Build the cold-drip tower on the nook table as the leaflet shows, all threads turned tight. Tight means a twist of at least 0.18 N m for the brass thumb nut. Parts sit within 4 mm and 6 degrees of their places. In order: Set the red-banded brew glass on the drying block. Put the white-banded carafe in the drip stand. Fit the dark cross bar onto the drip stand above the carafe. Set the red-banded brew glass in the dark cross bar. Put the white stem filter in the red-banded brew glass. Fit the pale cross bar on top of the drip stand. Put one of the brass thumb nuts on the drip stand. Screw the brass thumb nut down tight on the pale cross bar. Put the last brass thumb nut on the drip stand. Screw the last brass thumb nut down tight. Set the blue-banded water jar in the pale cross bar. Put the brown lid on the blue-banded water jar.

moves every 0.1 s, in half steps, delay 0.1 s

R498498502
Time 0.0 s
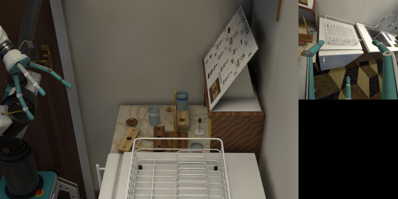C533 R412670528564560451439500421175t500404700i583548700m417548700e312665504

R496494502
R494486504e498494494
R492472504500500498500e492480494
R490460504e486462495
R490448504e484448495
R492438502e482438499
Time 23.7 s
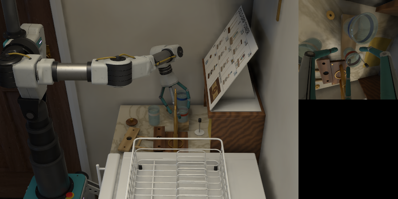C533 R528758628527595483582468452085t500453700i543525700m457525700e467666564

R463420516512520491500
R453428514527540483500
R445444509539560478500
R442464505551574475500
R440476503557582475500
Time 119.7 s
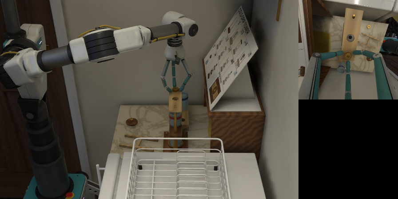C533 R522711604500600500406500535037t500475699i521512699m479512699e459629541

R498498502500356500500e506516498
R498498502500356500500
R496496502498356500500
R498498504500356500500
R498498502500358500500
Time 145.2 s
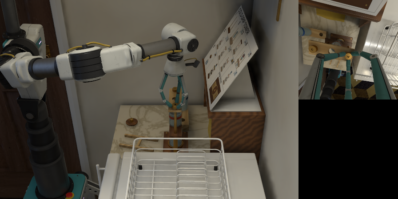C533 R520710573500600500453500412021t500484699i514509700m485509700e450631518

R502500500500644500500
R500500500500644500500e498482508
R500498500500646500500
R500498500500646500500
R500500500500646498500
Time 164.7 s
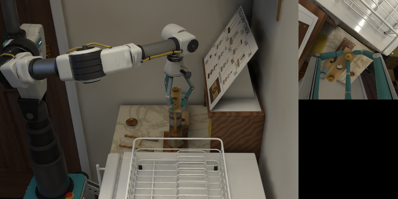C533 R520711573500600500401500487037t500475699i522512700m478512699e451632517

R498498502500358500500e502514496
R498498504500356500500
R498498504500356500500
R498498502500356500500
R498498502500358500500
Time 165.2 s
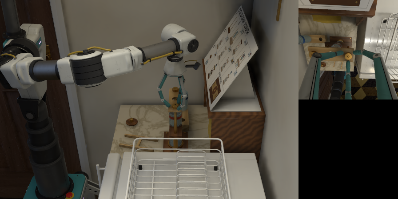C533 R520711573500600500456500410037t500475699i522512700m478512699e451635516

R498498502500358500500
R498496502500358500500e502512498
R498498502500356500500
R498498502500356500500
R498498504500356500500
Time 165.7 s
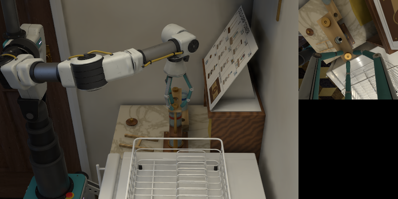C533 R520711572500600500552500414037t500475699i522512700m478512699e451638516

R498496504500358500500
R498496502498358500500e502512498
R498498502500372500500
R498498502500400500500
R498498502500434500500
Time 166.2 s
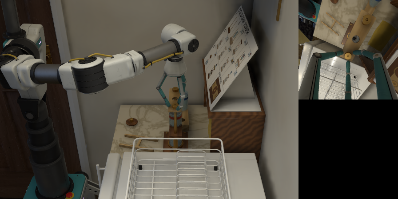C533 R520711573500600500600500493037t500475699i522512700m478512699e452640515

hold
hold
hold
R498498502500498500500
hold
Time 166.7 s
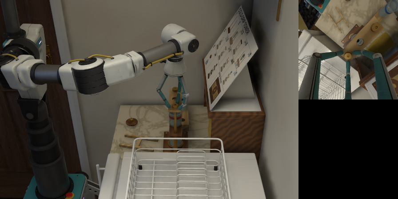C533 R520711573500600500599500514037t500475699i522512700m478512699e452641515

hold
hold
R498496502500502500500t500502500i497499500m502499500
R496496502500504500500t500508500i492496500m507496500
R496496502500506500500t500512500i489494500m510495500
R496496502498508500500t500507500i495497500m505497500
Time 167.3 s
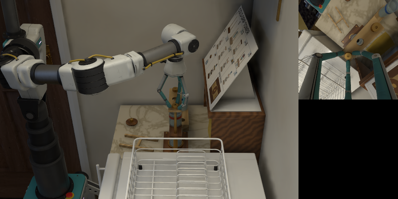C533 R520711572500600500599500514027t500480699i517510700m483510699e452641515

R498498502498514500500t500507498i490494496m509495497
R498498504498526500500t500518492i475485488m524486489
R498498502500558500500t500529487i461477479m537478480e498494500
R498496502500592498500t500530486i460477478m537477479
R498496502500616498500t500529487i461477478m536477480
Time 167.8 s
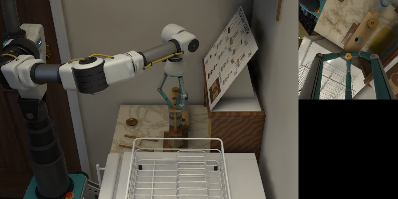C533 R520711572500600500600500493018t500485698i513508699m488509698e452641515

R498496504500628498500m535476480
R498494504500630500500
R498494504500632500500e496490500
R498494502500632500500
R498494502500632498500
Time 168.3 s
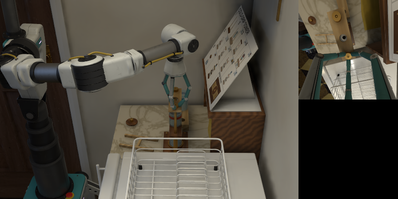C533 R520711572500600500558500419018t500485698i513508699m487508698e452639516

R498494502500632498500
R498494502500632498500e498488502
R498494502500632500500
R500494502500632500500i463477479m535476480
R500494502500632500500
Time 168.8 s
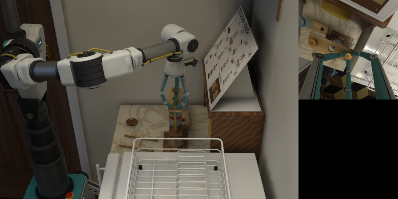C533 R520711572500600500471500404018t500484698i513508699m487508698e451636516

R500494502500628498500
R498494502500608498500e498488502
R498494502500584498500
R498494502500564500500
R500494502500554500500
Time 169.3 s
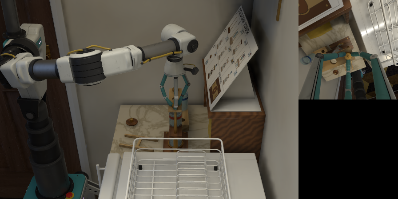C533 R520711573500600500413500451018t500484698i512509699m487508698e451634516

R500494502500552500500t500529488i464475479
R500494502500552498500
R498494502500552498500
R500494502500550498500
R500494502500550500500
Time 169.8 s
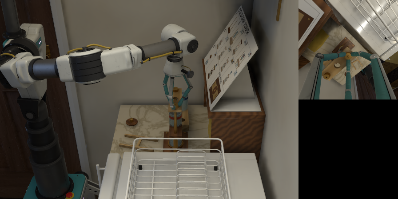C533 R520711573500600500401500486018t500484698i513508699m487508698e451633517

R500494502500550500500
R500494502500552500500
R498494502500552498500e500490504
R498494502500552498500
R498494502498550498500m535474480
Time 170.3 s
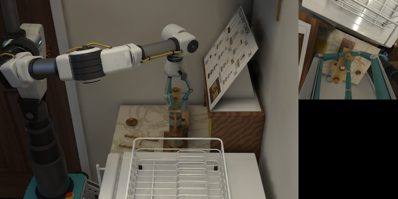C533 R520711573500600500402500521018t500485698i513508699m487508698e450632517

R500494500500550500500
R500494500500552500500
R500494500500552500500
R498494500500552500500
R498494500498552498500
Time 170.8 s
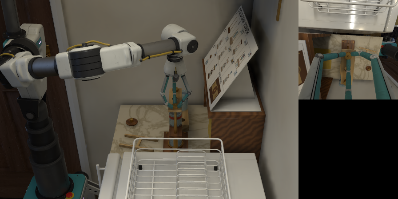C533 R520711573500600500416500554018t500484698i513508699m487508698e450630518

R498494500498552498500
R498494500498552498500m533473480
R498494500500552500500
R498494500500552500500i461478479m531471480
R498494500500550500500
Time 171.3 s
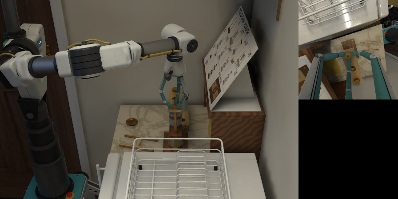C533 R520711573500600500440500580018t500484698i515506699m488509698e450629518

R496494500500540500500i459480478m532475480
R496494500500530500500
R494494500500522500500t500528489i458481478m531476481e500494504
R494494500498520500500
R494494500498518500500
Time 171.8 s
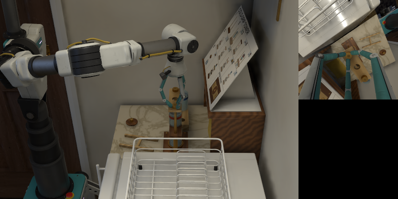C533 R521711573500600500461500592018t500485698i516505699m488506698e450629518

R494494500500518500500i457482478
R494494500500518500500
R494494500500518500500t501528489i456484478
R494494500498518500500
R494494500498518500500
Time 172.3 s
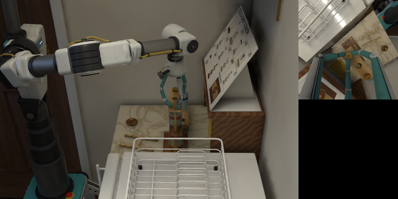C533 R521711573500600500473500596018t500485698i517505699m489507698e449627519

R496496502500500500500
Rt501528489i455485478m530474482
hold
Rt501528489i454486477m529474482
hold
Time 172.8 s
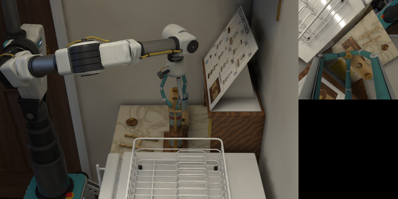C533 R521711573500600500474500597018t500485698i517505699m489507698e450628519

R496496502t501521492i461488482m524479486
Rt500489500i511506500m491505499
Rt500490499i510505499m492505498
Rt500490499i510506499m493504497
Rt500493501i507505501m490506501
Rt500498502i500503501m494503503
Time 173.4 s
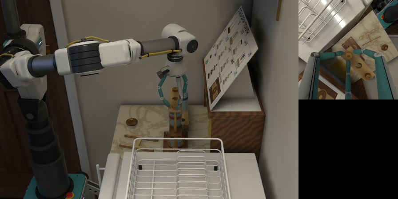C533 R521711573500600500474500597038t500474697i526511698m481511695e450627519

Rt500500502i497501501m497502503
Ri496500500m501500502
hold
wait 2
R498476502t500495501i503503501m496502501
R496454506500496498500t500490501i508505501m491505501
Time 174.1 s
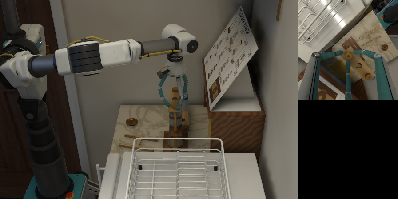C533 R521711573500600500474500597041t500473699i524513699m477514699e450628519

R489442525502482490500t500485500i513508500m487507500
R480446547503464480500t500484500i515508500m485508500
R473464567503448470500t500487500i512507500m488507500
R468478579502438464500t500493500m493504500
R468492585500434460500
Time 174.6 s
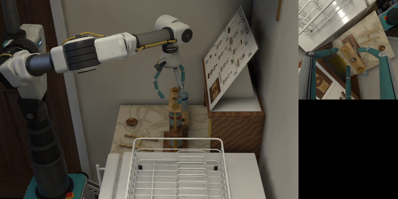C533 R519703578508600502459501591081t500453700i541523700m460523700e447623517

R468498587496434460500
R471508591494434460500e490488496
R475516591490436459500
R481526593488440459500
R487534595486442459500
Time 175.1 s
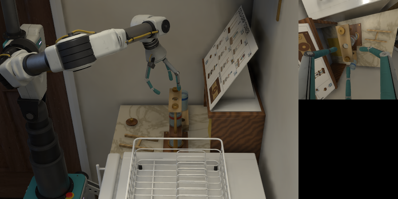C533 R515703596533594509426520564087t500450700i543525700m457525700e444620515

R493546596484446461500
R501556596484450463500
R507564594482456465500
R513570595482460465500e546512584
R517576593482462465500e547518594
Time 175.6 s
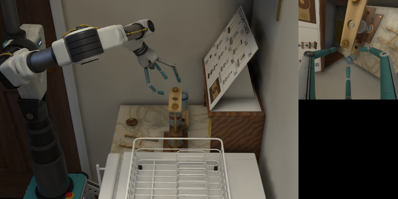C533 R516712615553584515417547530087t500450700i543525700m457525700e449620525

R519578593480464467500
R517580593480464467500
R520578591478466467500
R520576587478470467500e539550608
R518570583478472469500
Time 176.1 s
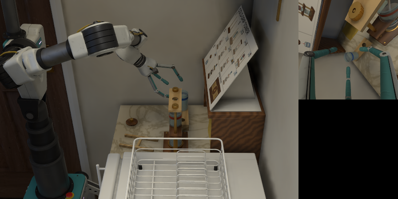C533 R521727633566572520426567502087t500450700i543525700m457525700e459625546

R513558569481478473500
R509542553487484479500
R505524530493490488500
hold
hold
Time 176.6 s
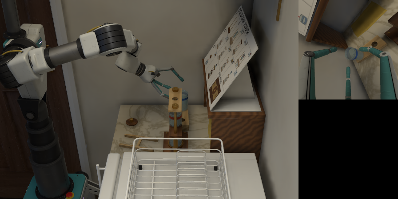C533 R525738646575563522440578483087t500450700i543525700m457525700e464634562

hold
hold
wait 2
R512508507
R525520511
R539532514e511534521
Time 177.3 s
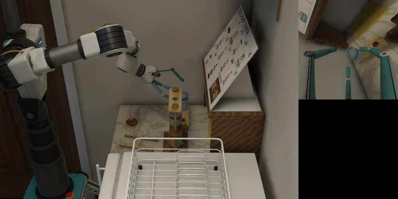C533 R525739647575562523441578482087t500450700i543525700m457525700e464635563

R545536516e509534522
R541534516
R535528514
R524518507
hold
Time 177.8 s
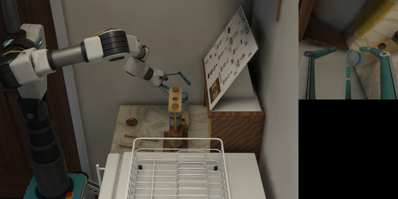C533 R534746650575562523440578482087t500450700i543525700m457525700e465641567

hold
hold
hold
Ri489494500m510494500
hold
Ri490494500m510494500
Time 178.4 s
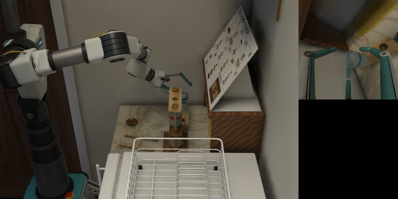C533 R535747650575562523441578482084t500450700i541524700m459524700e466642567

Rm505497500
Ri495497499m508496499
Ri492496498m511495499
Ri490496498m512495498
Ri488496498m513495498
Ri485497498m513497498
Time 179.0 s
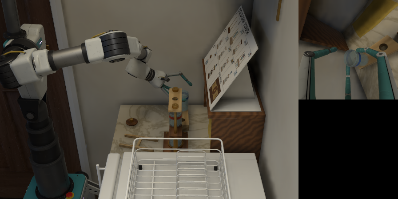C533 R535747650575562523441578482070t500450700i534518700m468517700e466642567

Ri485499498m513498498
hold
hold
R498474502
R498450502e494466496
R496422502e488446491
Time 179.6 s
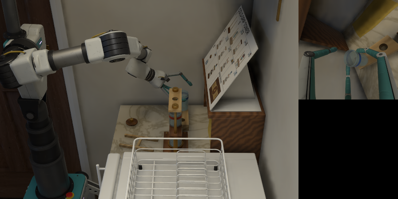C533 R535746650575562523440578482071t500450700i533519700m468517700e466642567

R494406498500502500500e483432487
R489394485500504500500
R484386469
R476378453500506500500e465412444
R471374440500508502500e457410436
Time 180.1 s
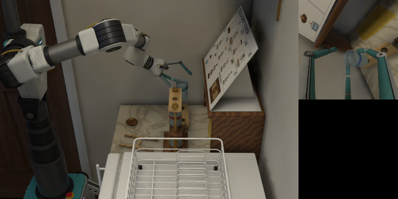C533 R534728648575562522440578483071t500450700i533519700m468517700e462629563

R467372436500510502500e451410434
R465372434500510502500e445416429
R463372430498510502500e440418427
R463372430498510500500e436426427
R463372430500510500500e432432425
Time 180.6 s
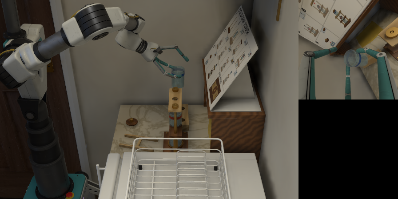C533 R528703634576563517439578487071t500450700i533519700m468517700e452611549

R466376428500512500500e430440424
R470386416500514502500e430450420
R475404405498518502500e434464421
R483432389498520500500e440478421
R490462381498524500500e450492425
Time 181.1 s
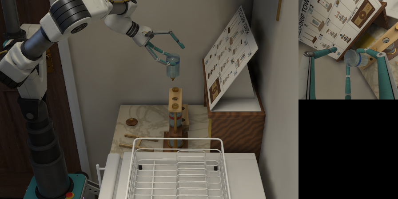C533 R522680618577563510438578492071t500450700i533519700m468517700e438598534

R500494380500526500500e463504434
R504514388500526498500e477512445
R506524410500522498500e486514457
R505522434498516498500e493512470
R502514462e497510482
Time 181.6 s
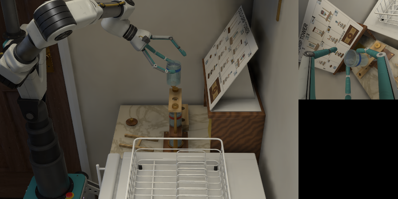C533 R522678593578562498438578502071t500450700i533519700m468517700e430598521

Re498506490
hold
hold
R498496504
hold
